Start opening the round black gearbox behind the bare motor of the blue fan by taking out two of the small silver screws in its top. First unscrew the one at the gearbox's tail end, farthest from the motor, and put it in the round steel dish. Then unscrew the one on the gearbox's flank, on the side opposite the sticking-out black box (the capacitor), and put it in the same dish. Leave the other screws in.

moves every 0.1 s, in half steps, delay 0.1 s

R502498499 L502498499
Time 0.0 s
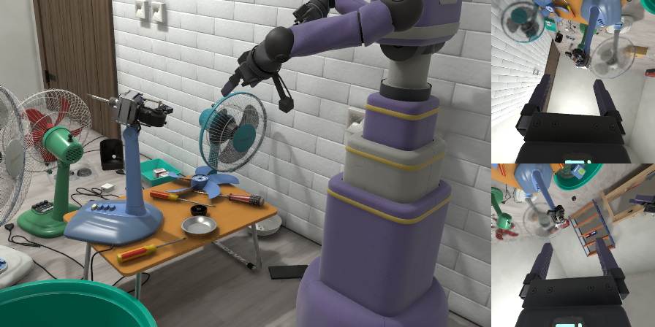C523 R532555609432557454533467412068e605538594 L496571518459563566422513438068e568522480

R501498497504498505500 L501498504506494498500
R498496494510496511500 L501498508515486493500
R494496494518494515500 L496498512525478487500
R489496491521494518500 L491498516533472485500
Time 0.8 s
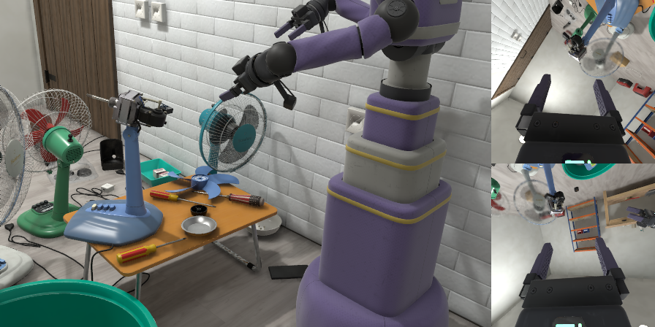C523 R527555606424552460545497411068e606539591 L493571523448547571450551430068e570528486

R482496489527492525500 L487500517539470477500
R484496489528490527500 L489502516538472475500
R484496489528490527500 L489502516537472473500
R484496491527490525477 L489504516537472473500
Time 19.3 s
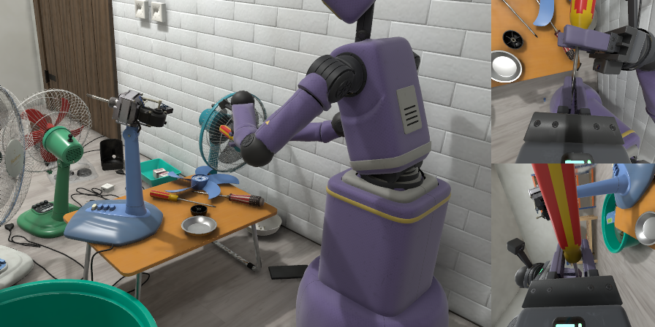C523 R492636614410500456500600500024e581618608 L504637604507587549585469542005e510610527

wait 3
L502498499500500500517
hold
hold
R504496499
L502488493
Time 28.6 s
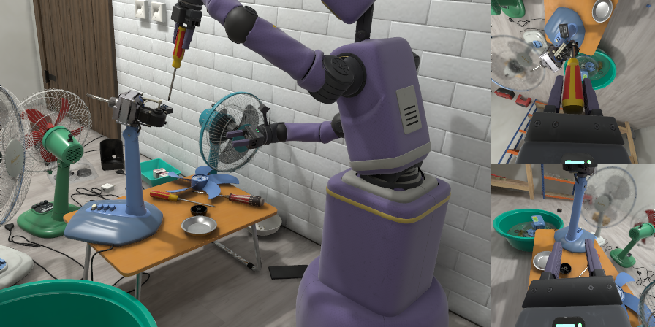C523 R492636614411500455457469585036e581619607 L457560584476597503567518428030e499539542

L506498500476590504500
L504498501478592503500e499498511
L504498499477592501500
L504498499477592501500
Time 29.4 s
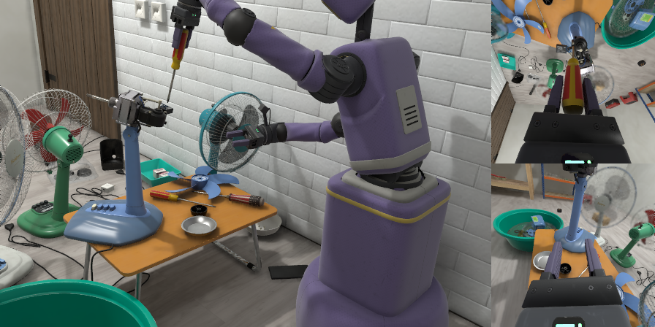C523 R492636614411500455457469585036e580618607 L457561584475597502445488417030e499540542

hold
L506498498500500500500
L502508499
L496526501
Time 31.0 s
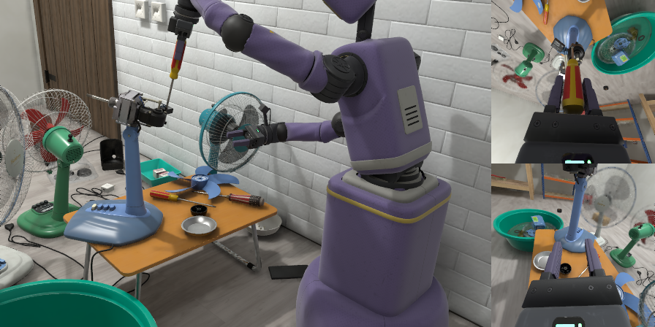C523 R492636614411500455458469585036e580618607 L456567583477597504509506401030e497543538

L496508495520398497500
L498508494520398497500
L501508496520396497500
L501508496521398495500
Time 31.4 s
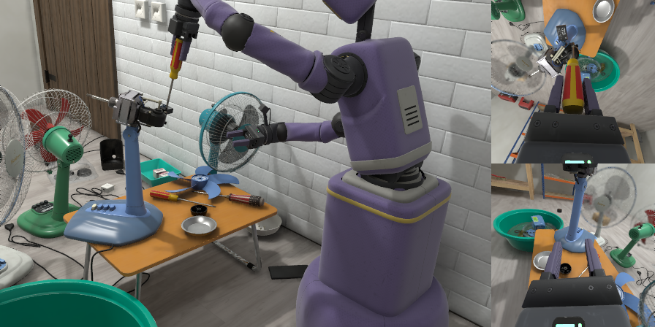C523 R492636614411500455457469585036e580618607 L456567583476597504574521436030e497543538

L501508496523398494500e500502506
L501508496522398497500e500500506
L499508496522398497500e501500508
L499508496522398497500e499500511
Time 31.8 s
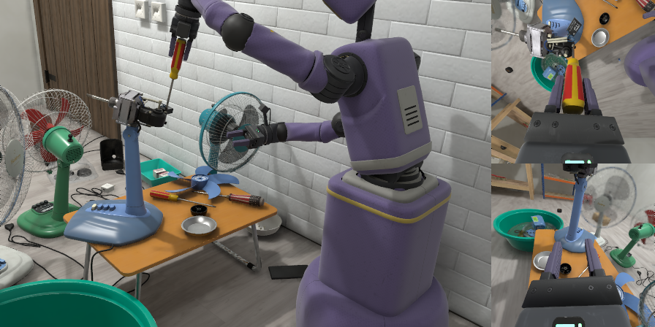C523 R492636614411500455458469585036e580618607 L456567583476597504597524509029e497543538

L499508496522398497500e499502509
L499508496522398497500e498502507
L499508496522398497500
L498508494520398497500
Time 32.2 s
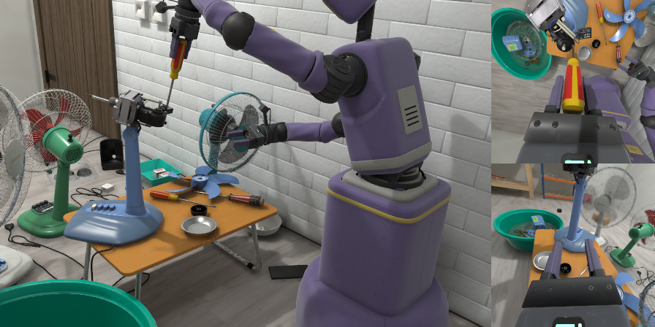C523 R492636614411500455458469585036e580618607 L456567583477597504564512576029e498542538

L498508494520398497500
L498508494521396499500
L498508494521396499500e501498508
L498508494520398497500e503496508
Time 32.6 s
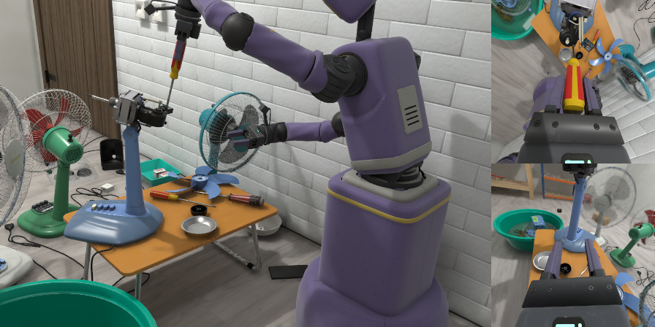C523 R492636614411500455458469585036e580618607 L456567583477597504494494600029e497543538

L498508494520398497500
L498508494520396497500
L498508494520396497500
L498508494518398498500
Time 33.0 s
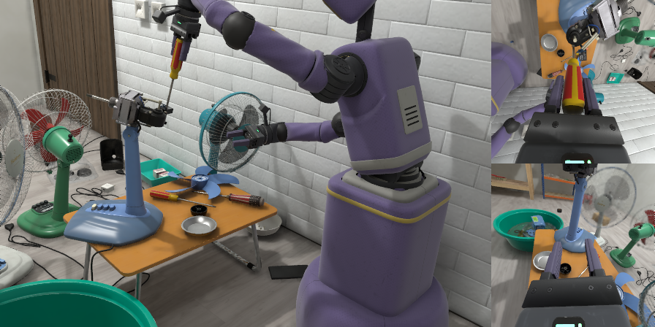C523 R492636614411500455458469585036e580618607 L456567583477597505427479566029e498542538

L498508494518398498500e501498510
L500508494520396497500e501494510
L500508494516418497500
L498508494504460499500
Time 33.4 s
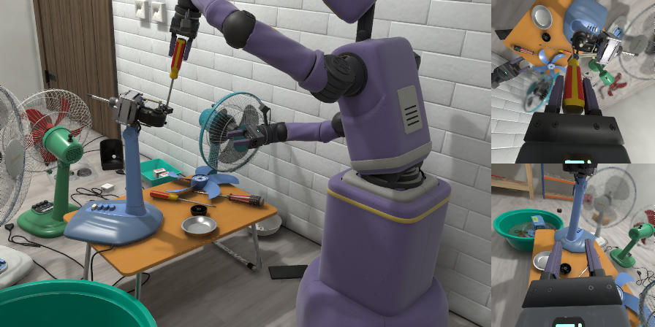C523 R492636614411500455458469585036e580618607 L456567583476597505403477494029e498541538

hold
L501508496
hold
L501502496
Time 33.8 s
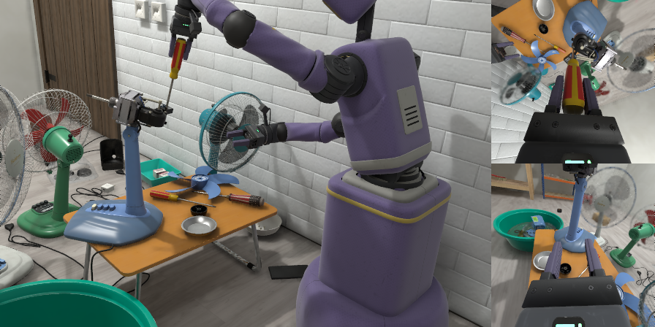C523 R492636614411500455458469585036e580618607 L456567583476597504405478478029e498541538

L503494495
L508480497
L516462503
L517464507494522502500
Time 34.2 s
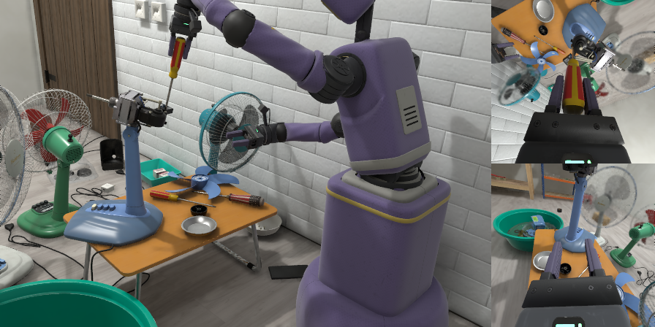C523 R491636614411500455457469585036e580619607 L456566582477597502405478477029e499540539

L510484505484564503500
L503496501478592503500
L504500499475598502500
L506500498475600502500
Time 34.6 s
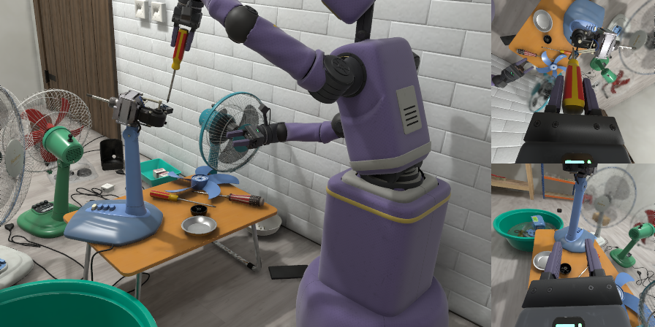C523 R492636614411500455458469585036e581619607 L457561584476597502405476520029e500539541

L504498499475600502500e501500510
L504498499475600502500
L504498499475600502500
L504500499475598502500
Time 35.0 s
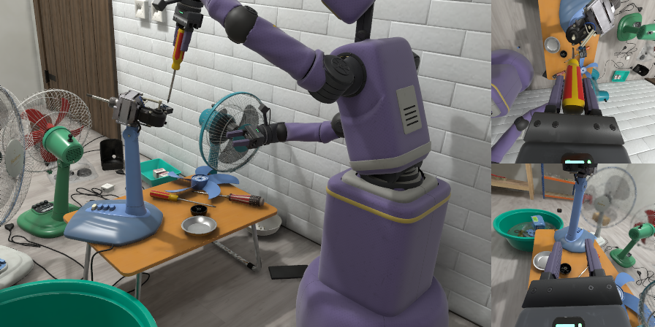C523 R492636614411500455458469585036e581619607 L457561583476597502448485584029e499539541

L504498501475598502500
L504498501475600502500e503502509
L504500499476600504500
L504498499476600504500
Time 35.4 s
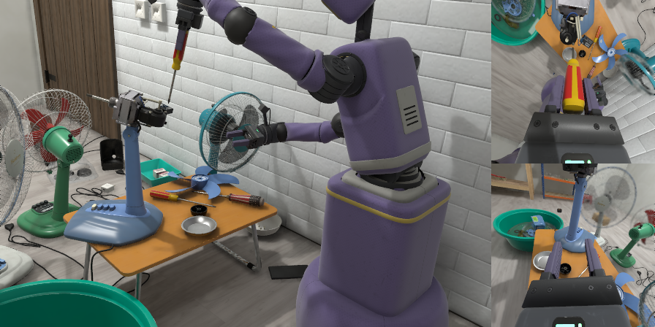C523 R492636614411500455457469585036e580619607 L457561584477597502522503598029e499539542

L504498499475600502500
L504500499475600502500e501500510
L506500498474600504500
L506498500476600504500
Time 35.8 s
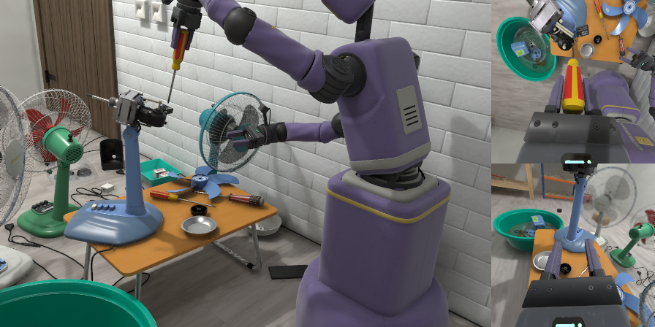C523 R492636614411500455457469585036e581619607 L457562584477597502583519552029e499539541

L504498501475600502500
L504498499475600502500
L504498499476600504500e501500508
L504498499476600504500
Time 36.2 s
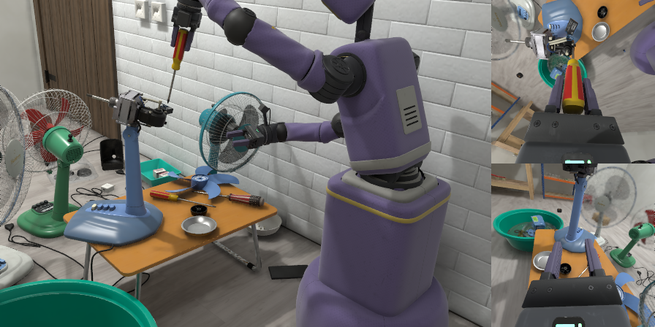C523 R492636614411500455457469585036e581619607 L457561584477597502594523475029e499540542

L504498499476600504500
L504500499475600502500
L504498499475600502500
L504498499476602504500e501498508
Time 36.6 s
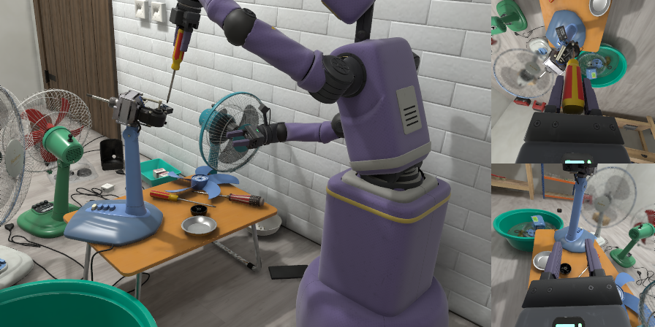C523 R492636614411500455457469585036e581619607 L457561584477597502548514413029e499540542

L504498499476600504500
L506498498476600504500
L506500500476600504500
L504498501482576502500
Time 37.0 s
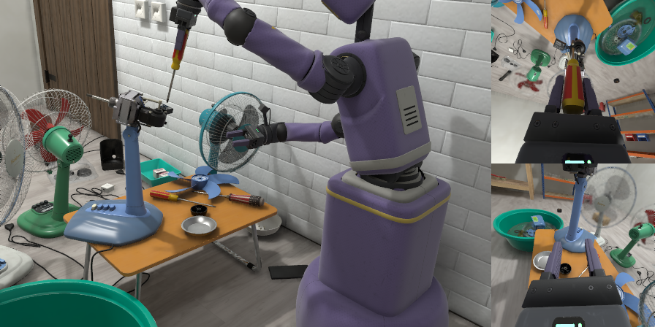C523 R492636614411500455457469585036e581619607 L457561583476597502472495404029e499540541

L504498499492536501500
hold
hold
hold
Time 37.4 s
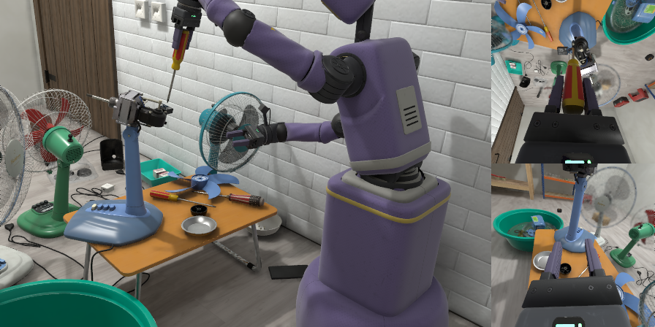C523 R492636614411500455457469585036e581619607 L457561584476597503441488420029e499541541

L504498499498500501500
L504508499
L502524499499500503500
L502528499
L502518499e497506499
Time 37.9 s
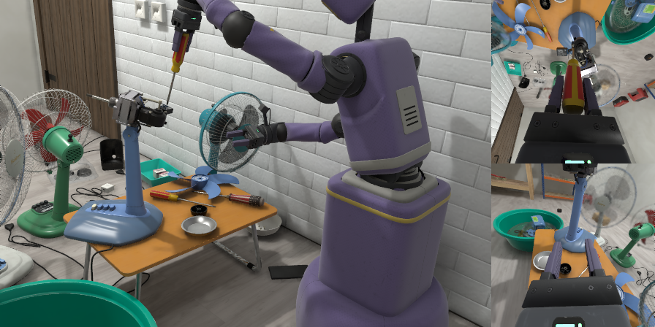C523 R492636614411500455457469585036e581619607 L457564584475597502441486421029e498542540

L502512499
L501512497
L499510496503492501500
L497508491506478500500
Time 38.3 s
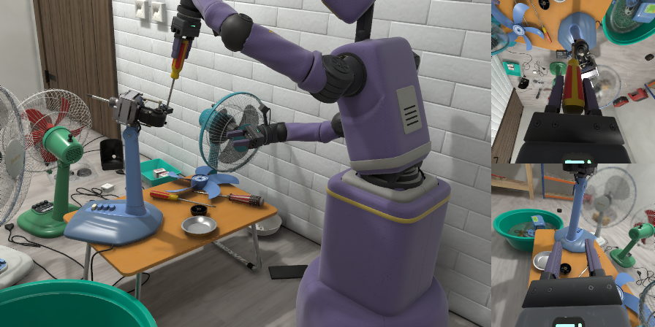C523 R492636614411500455458469585036e580618607 L457568584475597502441486420029e497543539

L497508491512452498500
L497508492516422499500
L498508494520404497500
L498508494522398497500e501498508
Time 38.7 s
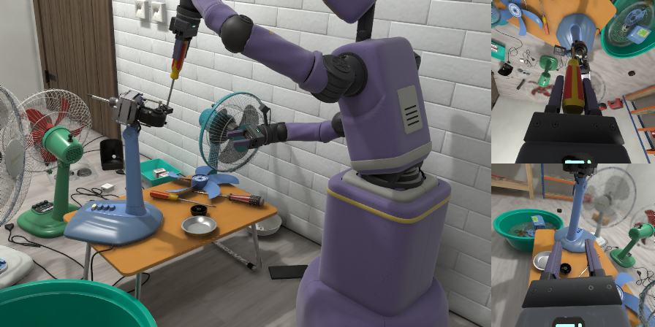C523 R492636614411500455458469585036e580618607 L456568583475597504471496404029e497544537

L498508494520398497500
L498508494520398497500
L498508494520398497500
L498508494520398497500
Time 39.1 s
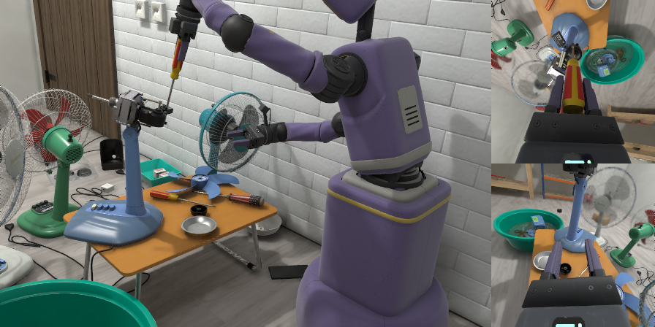C523 R492636614411500455458469585036e580618607 L456568583475597505544515411029e497543537

L498508494520396497500e501498510
L498508494520396497500
L499508496520396497500
L498508494522398497500
